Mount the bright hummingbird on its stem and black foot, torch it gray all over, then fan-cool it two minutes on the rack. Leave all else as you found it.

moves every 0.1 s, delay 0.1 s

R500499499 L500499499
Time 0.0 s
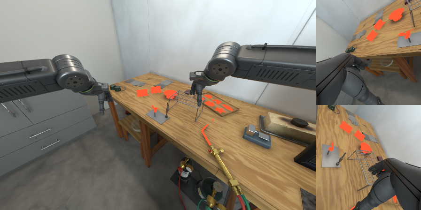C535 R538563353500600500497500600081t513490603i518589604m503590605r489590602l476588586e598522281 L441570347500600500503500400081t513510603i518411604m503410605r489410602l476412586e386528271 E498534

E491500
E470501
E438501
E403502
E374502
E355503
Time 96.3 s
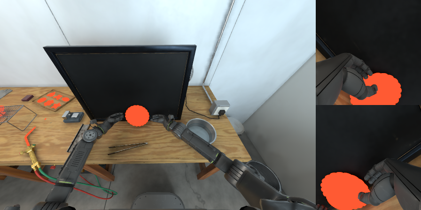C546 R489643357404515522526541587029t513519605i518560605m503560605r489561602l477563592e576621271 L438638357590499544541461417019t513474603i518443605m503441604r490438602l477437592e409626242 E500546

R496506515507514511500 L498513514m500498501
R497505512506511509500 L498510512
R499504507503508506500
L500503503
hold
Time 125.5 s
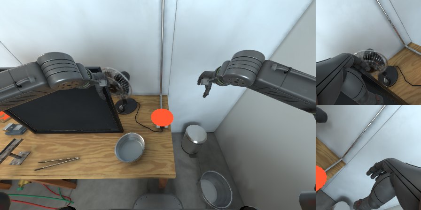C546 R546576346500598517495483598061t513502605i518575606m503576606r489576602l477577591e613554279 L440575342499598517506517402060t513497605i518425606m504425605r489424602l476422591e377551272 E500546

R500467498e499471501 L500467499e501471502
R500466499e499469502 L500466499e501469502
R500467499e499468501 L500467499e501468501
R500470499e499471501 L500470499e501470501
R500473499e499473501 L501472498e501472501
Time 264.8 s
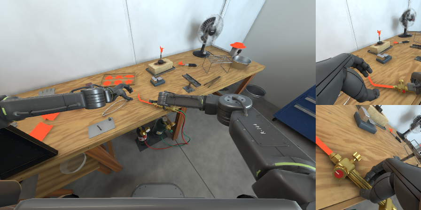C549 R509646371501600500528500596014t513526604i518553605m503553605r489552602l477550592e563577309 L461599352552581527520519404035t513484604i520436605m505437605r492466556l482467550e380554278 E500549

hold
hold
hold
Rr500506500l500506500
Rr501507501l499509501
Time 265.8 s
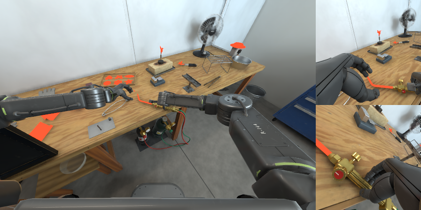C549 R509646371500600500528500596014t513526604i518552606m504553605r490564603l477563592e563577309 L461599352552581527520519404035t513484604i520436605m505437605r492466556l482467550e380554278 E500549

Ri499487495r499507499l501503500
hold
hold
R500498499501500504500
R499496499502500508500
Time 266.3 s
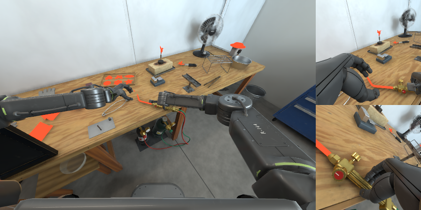C549 R509646371500600500528500596014t513526604i518552605m504553606r489572602l478566593e563577309 L461599352552581527520519404035t513484604i520436605m505437605r492466556l482467550e380554278 E500549

R498493500504500513500
R497490500506500518500
R497489500507500521500
R496490500507500523500
R497493500507499523500e524508490
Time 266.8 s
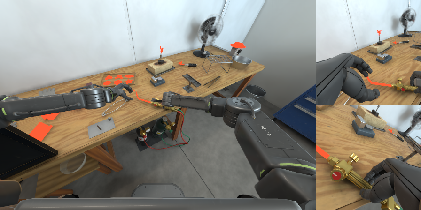C549 R507644371481598506528500596014t512526604i518553605m504553606r489572602l478566593e569579307 L461599352552581527520519404035t513484604i520436605m505437605r492466556l482467550e380554278 E500549

R497494500507499523500
R497495500507500523500
R498495500507500523500
R497496499507500524500
R497497500507500524500
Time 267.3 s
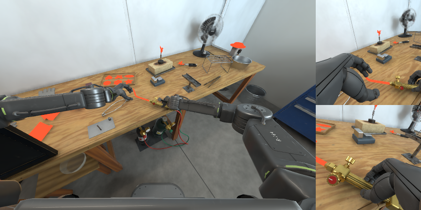C549 R504642372453587514528500596014t511527604i518553605m504553606r489572602l478566593e578583302 L461599352552581527520519404035t513484604i520436605m505437605r492466556l482467550e380554278 E500549

R497498500507500524500
R497498500507500523500
R498499499507500523500
R498499499507500523500
R498500499507500523500l500502500
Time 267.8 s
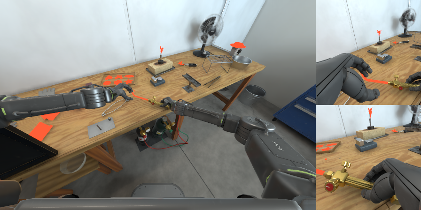C549 R502641373427565521528500596012t510528604i518553605m504552605r489572602l479567592e583594294 L461599352552581527520519404035t513484604i520436605m505437605r492466556l482467550e380554278 E500549

R499500499507500522500
R499499499505500517500m500495498
R500497499i499488496l499500501
R500496499l499499501
R500496499l498500500
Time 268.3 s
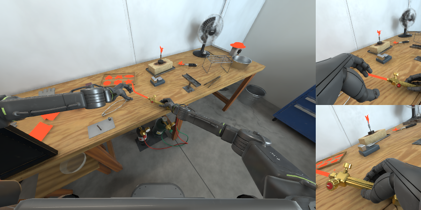C549 R501640373416548524528500596012t511527604i517553606m504551605r489572602l479570593e583603288 L461599352552581527520519404035t513484604i520436605m505437605r492466556l482467550e380554278 E500549

R500496499t503521492l497507498
Re500497502
Rl501503499
Ri500491497l503498500
Rl503497501
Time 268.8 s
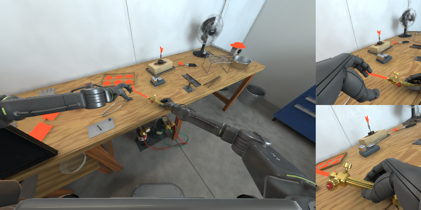C549 R501639373415547525528500596012t510528604i517553606m504551605r489572602l477575591e583603288 L461599352552581527520519404035t513484604i520436605m505437605r492466556l482467550e380554278 E500549

Rt504520492i500490497l502497501
Rm500494498l500497501
Rl498499500
hold
Rr501494500l497502499
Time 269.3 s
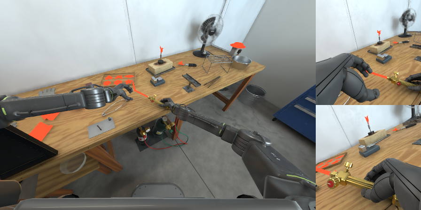C549 R501640373415547525528500596012t511529604i517555606m504552605r489572602l478572592e583603288 L461599352552581527520519404035t513484604i520436605m505437605r492466556l482467550e380554278 E500549

Rr500493501l499491502
Rr499490499l499491502
Rr499490498l499491501
Rr500490498l500491501
Ri500491497r501491497l500491500
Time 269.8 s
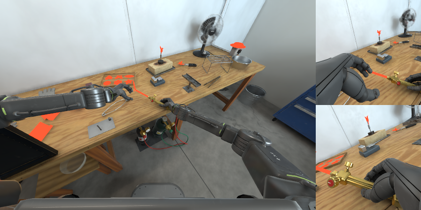C549 R501640373415547525528500596012t511529604i517555606m504552605r488560601l475563594e583603288 L461599352552581527520519404035t513484604i520436605m505437605r492466556l482467550e380554278 E500549

Rr501491497l500491500
Rr501491497l501491499
Rr501492496l501491499
Rt502519492r501492496l502491498
Rm500495498r501492495l503492498
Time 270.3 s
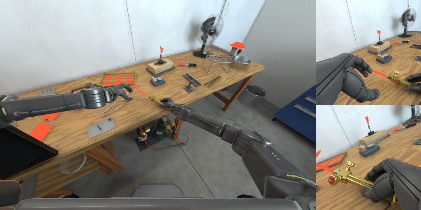C549 R501640373415547525528500596012t512529604i517555606m504551605r490547597l476549593e583603288 L461599352552581527520519404035t513484604i520436605m505437605r492466556l482467550e380554278 E500549

hold
Ri500491498r501492495l504493497
Rr501493495l504493497
Rr501493495l504493496
Ri500490497m500497499r501493495l503493496
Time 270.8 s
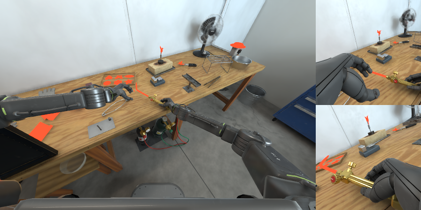C549 R501640373415547525528500596011t513530603i517557606m503550605r490540593l482537589e583603288 L461599352552581527520519404035t513484604i520436605m505437605r492466556l482467550e380554278 E500549

Rt500517493i500489497r501493494l501499499
Ri500491498l500501500
Rm500498499r501495496
Rl500500499
Rt499517493m501499500
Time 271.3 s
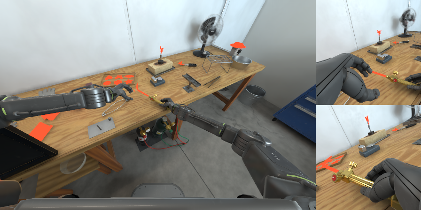C549 R501640373415547525528500596011t513530603i516558606m503550605r490538591l482535587e583603288 L461599352552581527520519404035t513484604i520436605m505437605r492466556l482467550e380554278 E500549

Ri501489497r501497497
hold
hold
hold
hold
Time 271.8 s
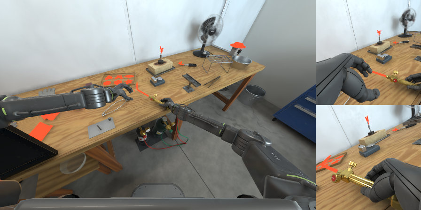C549 R501640373415547525528500596011t513530603i517557606m504550605r491538591l482535586e583603288 L461599352552581527520519404035t513484604i520436605m505437605r492466556l482467550e380554278 E500549

Rr500497497
hold
R500498499500500499500
R500496499499500496500
R500494499498500491500
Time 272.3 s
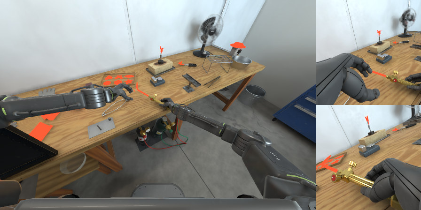C549 R501640373416548524528500596011t513530603i517557606m504550605r492538592l482535586e583603288 L461599352552581527520519404035t513484604i520436605m505437605r492466556l482467550e380554278 E500549

R500493499497500487500
R500493499496500486500r499496497
R500494499497500489500
hold
R501497498499500497500r500498498
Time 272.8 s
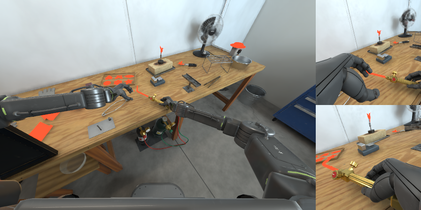C549 R501638373423560523528500596010t512531603i517557606m504549605r492536591l482535586e584596293 L461599352552581527520519404035t513484604i520436605m505437605r492466556l482467550e380554278 E500549

hold
hold
Rt501516494i500489497
hold
Rm500486492r500490490l502497496
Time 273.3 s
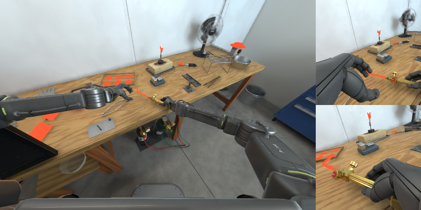C549 R501638373424562522528500596009t512531603i517557606m504549605r492536591l482535586e584594294 L461599352552581527520519404035t513484604i520436605m505437605r492466556l482467550e380554278 E500549

Rt502515493l504491492
Rm501486491r500493492l504491492
Rt502514494i500489497m500488490r500499499l504493492
Rt501512495m500488489r500498498
Rt499511495m500489489l504496494
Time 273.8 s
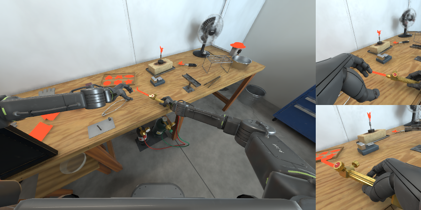C549 R501638373424562522528500596000t514536601i517553605m504535596r491528583l484525577e584594294 L461599352552581527520519404035t513484604i520436605m505437605r492466556l482467550e380554278 E500549

Ri500495499m500489489l503497494
Rt498509496i500497499m501490488l502498495
hold
hold
Rt497495500i500489497m500500496r501499494l499505501
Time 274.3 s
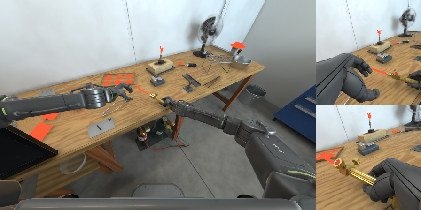C549 R501638373424562522528500596000t514538600i517550604m505529590r491526580l487521570e584594294 L461599352552581527520519404035t513484604i520436605m505437605r492466556l482467550e380554278 E500549

Rt494481502i500485493m500495492r502494488l500502498
Rt493474502i500487494r502494488
Rt493476502i500494497m500497495r501496489
Rt495488500i500495497m500499497r500498491
Rt499499500i499494496m500499498r500497490
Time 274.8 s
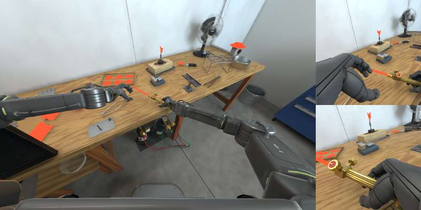C549 R501638373424562522528500596007t507512603i517538599m504525584r493522570l485522567e584594294 L461599352552581527520519404035t513484604i520436605m505437605r492466556l482467550e380554278 E500549

Rt500504500i499492495m500499497r500496488
Ri498494496m500499497r500497488
Rt500503500i498494495m500499496r500498489
Ri498494495r500499492
hold
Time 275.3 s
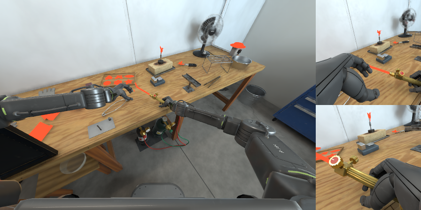C549 R501638373424561522528500596000t507515603i516529593m504524579r493518562l484522567e584594294 L461599352552581527520519404035t513484604i520436605m505437605r492466556l482467550e380554278 E500549

hold
hold
hold
hold
hold
